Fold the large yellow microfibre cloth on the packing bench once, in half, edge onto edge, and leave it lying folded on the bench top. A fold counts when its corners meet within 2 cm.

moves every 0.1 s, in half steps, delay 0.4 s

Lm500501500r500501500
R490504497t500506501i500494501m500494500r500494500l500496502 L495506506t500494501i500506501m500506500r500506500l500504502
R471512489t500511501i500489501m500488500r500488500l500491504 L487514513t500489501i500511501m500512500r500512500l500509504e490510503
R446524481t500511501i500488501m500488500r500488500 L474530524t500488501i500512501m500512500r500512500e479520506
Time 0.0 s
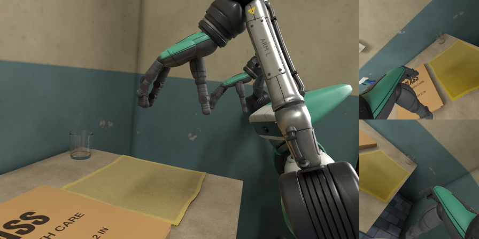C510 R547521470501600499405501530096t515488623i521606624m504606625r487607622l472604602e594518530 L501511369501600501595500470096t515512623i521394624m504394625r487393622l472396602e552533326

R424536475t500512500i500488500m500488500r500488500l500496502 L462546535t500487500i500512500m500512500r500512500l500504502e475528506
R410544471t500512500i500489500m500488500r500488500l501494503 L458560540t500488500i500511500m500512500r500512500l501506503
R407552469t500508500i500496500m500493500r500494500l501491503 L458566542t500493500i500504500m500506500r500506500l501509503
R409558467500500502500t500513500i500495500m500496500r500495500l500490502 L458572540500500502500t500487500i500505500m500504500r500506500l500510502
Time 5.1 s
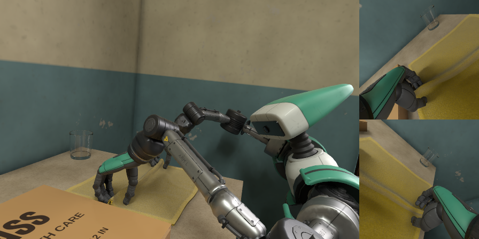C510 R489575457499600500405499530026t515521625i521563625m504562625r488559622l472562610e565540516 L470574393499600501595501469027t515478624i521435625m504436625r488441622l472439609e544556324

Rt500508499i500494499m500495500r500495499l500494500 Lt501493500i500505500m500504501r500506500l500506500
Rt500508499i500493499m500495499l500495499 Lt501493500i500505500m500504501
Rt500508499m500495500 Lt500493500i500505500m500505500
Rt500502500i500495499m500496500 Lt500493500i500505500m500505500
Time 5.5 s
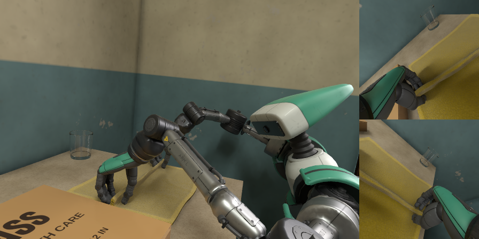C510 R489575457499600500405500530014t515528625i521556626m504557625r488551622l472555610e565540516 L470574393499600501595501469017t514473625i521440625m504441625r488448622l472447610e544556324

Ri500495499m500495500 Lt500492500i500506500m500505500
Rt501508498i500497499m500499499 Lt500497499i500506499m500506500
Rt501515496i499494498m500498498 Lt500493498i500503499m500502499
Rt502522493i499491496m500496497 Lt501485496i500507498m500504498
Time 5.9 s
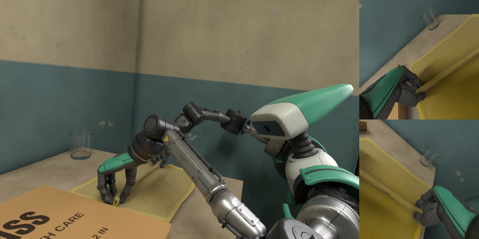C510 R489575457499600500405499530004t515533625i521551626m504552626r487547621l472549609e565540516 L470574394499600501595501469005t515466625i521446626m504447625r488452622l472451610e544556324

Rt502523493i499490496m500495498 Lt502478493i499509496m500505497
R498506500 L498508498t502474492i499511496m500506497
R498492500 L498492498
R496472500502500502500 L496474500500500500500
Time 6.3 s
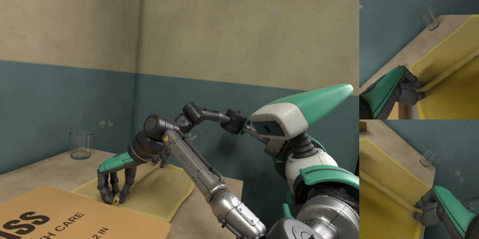C510 R489575457499600500405499531003t515533625i521550625m504551625r487547621l472549609e565540516 L470574394499600501595501469002t515467626i521449626m504449626r488453622l472452610e544556324

R494450501502500504500t501522492i497488495m501494497 L494452501502500504500t502476491i499513495m501507497
R494438503501500506500 L494438501501500506500
R494442503501502506500 L492440501501500506500i498513495
R492456503502500504500 L490454503502500504500
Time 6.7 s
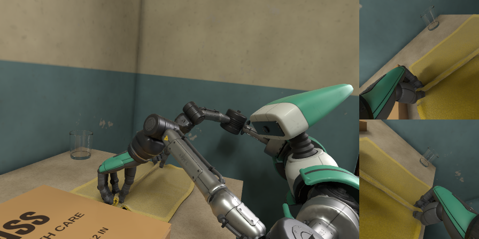C510 R488574457500600500405500531001t516535625i523551626m504550625r487547621l472549609e565540516 L470573393499600500595501469000t515464626i521447626m503449626r488453622l472452610e544556324

R494476501 L492476501
hold
L500500500
hold
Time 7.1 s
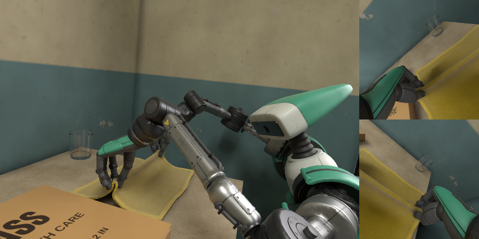C510 R487564458496600501405496531001t515535625i522551626m504550625r487547621l472549609e565536514 L468563394496600501595504469000t516463626i523447626m503450626r488453622l472452610e542554326

hold
R483490506502500504500 L485490505500500504500
R465478513501500506500 L467478511501500506500
R446466517503502508500e495488473 L446466517503500508500
R436458520503500510500e491486465 L434456520503500510500
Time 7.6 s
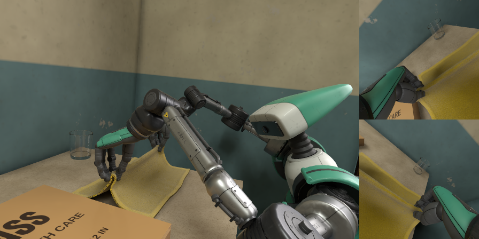C510 R486561458495600501405495530001t515535625i521551626m504550625r487547621l472549609e565535513 L467560394495600502595505469000t515463626i522447626m503450626r488453622l472452610e541553328

R427446523503500512500e490486457 L427446523503498512500e469470551
R427442525503500512500e491488451 L429442523503498512500
R436436522505500513500 L436436520503500514500
R448436517505500513500 L448436515503500514500
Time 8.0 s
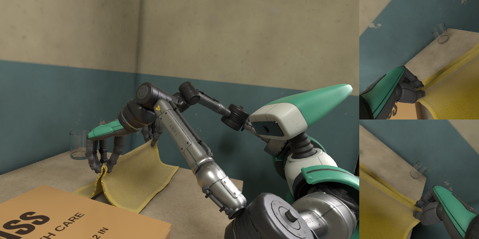C510 R478556460491600503405490531001t515535625i522551626m504550625r487547621l472549609e564534510 L459555397491600503595510469000t515463626i522447626m503450626r488453622l472452610e538551331

R469436509503500512500 L469436509503500512500
R492440503503500512500 L492442503503500510500
R515456495503500510500 L517458496503500510500
R535476487503500510500 L535478487503500510500
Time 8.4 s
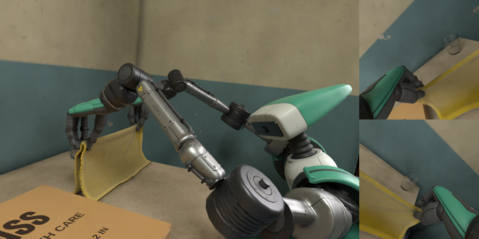C510 R464544465484598506406483530001t515535625i522551626m504551625r487547621l472549609e562531500 L445542401483598506593518469000t515463626i522447626m503450626r488453622l472452610e531545343

R556506481505500511500 L554506481505500511500e531522433
R570528479505500513500 L568526479505500511500e542534418
R579546477503500512500e527500575 L579546475503500510500e553542413
R579558478503500510500e526502563 L579560476503500510500
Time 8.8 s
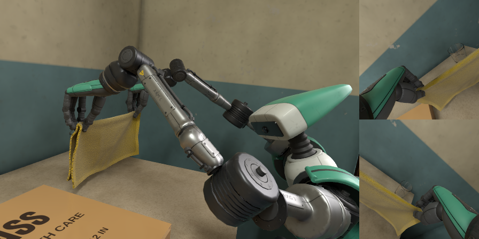C510 R463533465476597507408475530001t515535625i522552626m504551625r487547621l472549609e563528494 L444532402476597508592525470000t515463626i522447627m503450626r488453622l472452610e530541347

R575566477503500508500 L575568477503502508500
R573570477503500508500 L575570477503502508500
R571574477503500508500 L573576477503500508500
R568576479503500508500e508510523 L568576479505500509500
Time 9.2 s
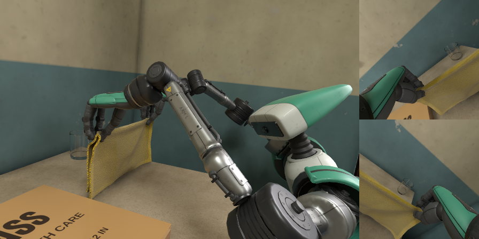C510 R478541460467594511411465529001t515536625i522552626m504551626r488547621l472549609e569528512 L459540397467594510589535471000t515463626i522447627m503450626r488453622l472452610e541550328

R566576478501500506500t502521493 L566576478503502506500
R562574480501500506500 L564576480503502506500
R554568483502500504500 L556570483
R543558488502500504500 L546560486502500502500
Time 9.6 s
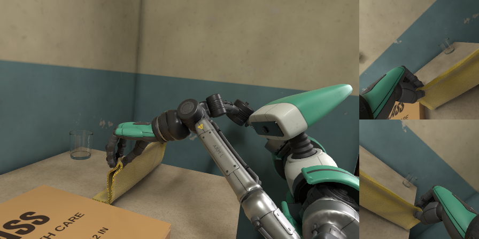C510 R491554456461591513413459528001t515536625i522552626m504551626r488547621l472549609e571530518 L472553392460591512587541472000t515463626i522447627m503449626r488453622l472452610e552556317

R531540491e496504498 L531542491502500502500
R521526494 L521526494
R508512497502500500500 L510512497
hold
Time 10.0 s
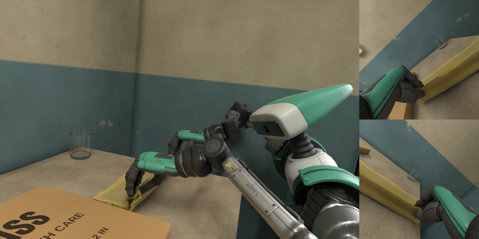C510 R502568452456589514415454527000t515536625i522552626m504551626r488547621l472549609e571533521 L484567389456589514585546473000t515463626i522447627m503449626r488453622l472452610e570563309

hold
hold
Rt502520493m500493497 Ll500499500
R502500500t501514495i499492497m500497498r500503501l500504501 Lt501484494i499509496m501503497r500497500l500496500
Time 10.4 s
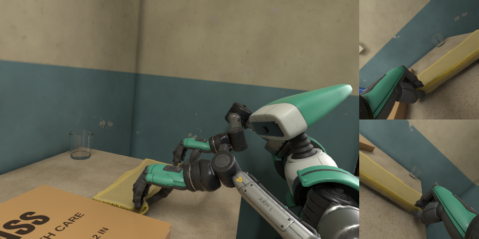C510 R506573451455588514416453527000t515536625i522552626m504551626r488547621l472549609e570533520 L487572388455588515584547473000t515463626i522447627m503449626r488453622l472452610e577564307

Rt500504498i499501499m500505499r500509500l499510501 L500500500t500496498i499499499m501495499r499489501l499491500
Rt500497499i499508499m501510499r500510500l500511501 Lt500505499i499490500m501490499r500484501l500489500
Rt500495500i499510500m501509500r500508499l500510500 Lt499507499i499493498m500491499r500490499l500490500
Rt500494500i500508499m500506500r500507500l501506499 Lt499507500i499494499m500493500l501493500
Rt500497500i500503499m500502500l501504499 Lt500503500i500499499m500497500r500499499
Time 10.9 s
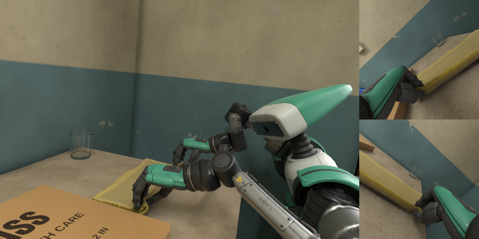C510 R506573451455588514416453527001t515536625i522553626m503552626r487549622l472551609e570533520 L487572388456588515584547473000t516462625i522446627m504448626r488451622l472449609e577564307

Ri500499500 Lm500500501
R502496500t500497500i500502500m500503500r500504500l500504500 L502496498t500503500i500498500m500498500r500496500l500496500
R508486497498500496500t500492500i500508500m500508500r500509500l500509500 L508486497498500498500t500508500i500492500m500492500r500491500l500491500
R517470494497500492500t500487500i500513500m500513500r500512500l500513500 L517470494497500492500t500513500i500487500m500486500r500488500l500486500
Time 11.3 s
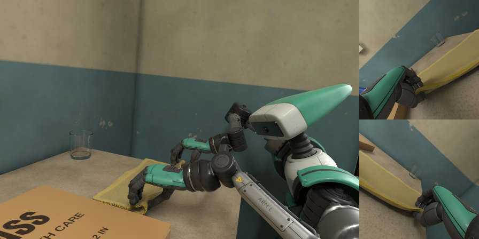C510 R506573451455588515416453527016t515531624i521563625m504562625r487561621l472563609e570533520 L487572388456588515584547473016t515469624i521438625m504438625r487438621l472437609e577564307

R525448492495500485500t500484500i500516500m500516500r500513501l500515500 L523448492495500485500t500516500i500484500m500484500r500484500l500484500
R527432493494502479500t500484500i500515500m500515500r500514500l500513501e515472495 L525432490494500479500t500516500i500484500m500485500r500486500l501487500
R519424494491502473500m500510500r500512500 L519424494491500473500r500490500l501493500
R508422497491500469500t500495500 L506422499491500469500r500495500l500496500
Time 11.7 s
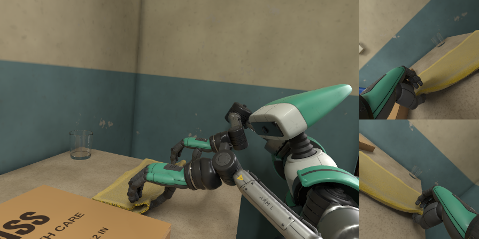C510 R507572451457589514415455527027t515526624i521568625m504568625r487568621l473570609e571533520 L488571387457589514585545473026t515474624i521433625m504432625r487432621l472430610e577564307

R496422502491498469500l500502499 L496422504491500469500
R490424503491498473500 L489424505491500473500e417454550
R490436503492500479500 L489436505492500479500l500499499e435454546
R492454503495500485500l500501500 L492452503493500485500l500498499e456464536
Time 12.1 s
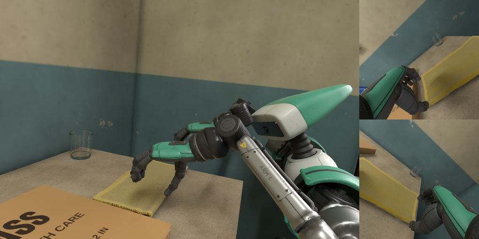C510 R512558449472595509409470530061t515509624i521585625m504585625r487584622l472586610e573529520 L493557385471595509591530470061t515491624i521415625m504415625r487415621l473414610e569562309

R496476502499500492500 L496476502497500492500l500499500
hold
hold
Ll500500499
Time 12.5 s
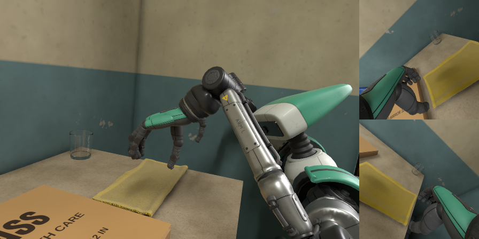C510 R511544450489599503405489531062t515508624i521585625m504585625r487586622l472588609e573525516 L492543386489599504594512469063t515492624i521414625m504415625r487414621l473412609e553553318

Ll500499499
hold
Ll499497499
Ll499497499
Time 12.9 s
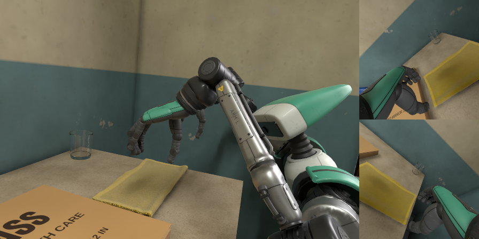C510 R510542450492600503405491530062t515508624i521585625m504585625r487586622l472588609e573524514 L492541386491600503595509469063t515492624i521414625m504415625r487414621l473411609e550551320

hold
hold
hold
hold
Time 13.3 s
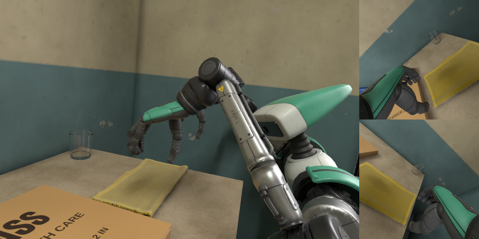C510 R510542450491600503405491530062t515508624i521585625m504585625r487586622l472588609e573524514 L492541386491600503595509469063t515492624i521414625m504415625r487414621l473414610e550551320

hold
hold
hold
hold
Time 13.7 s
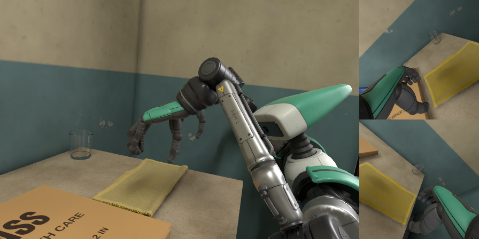C510 R510542450491600503405491531062t515508624i521585625m504585625r487586622l472588609e573524514 L492541386491600503595509469063t515492624i521414625m504415625r487414621l473414610e550551320

done
